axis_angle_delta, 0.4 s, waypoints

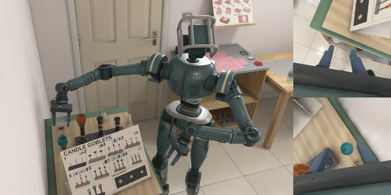R 561 -565 1040, 45 19 -87, 40 -92 0, 71. L 456 73 975, 40 -30 -86, -59 -81 1, 42. Base. Camera 1506 424 2115, -75 -36 -56, -45 89 3

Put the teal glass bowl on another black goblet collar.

right position: 0.5 -0.5 -12.8; rotation: -0.89 -0.34 -0.32 0.3
left position: 0.0 0.0 0.0; rotation: 0.70 0.56 0.45 0.1
base: 0.0 0.0 0.0
